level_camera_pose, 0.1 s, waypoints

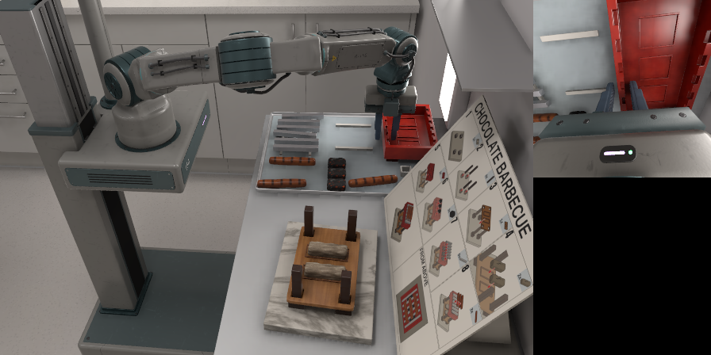R 248 715 1017, -1 100 0, 99 1 -12, 26. Base. Camera 1637, -3 63 77, 100 5 0
R562679504499600500599501488026 B500500500

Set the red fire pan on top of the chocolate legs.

R562679504500600500599500487000
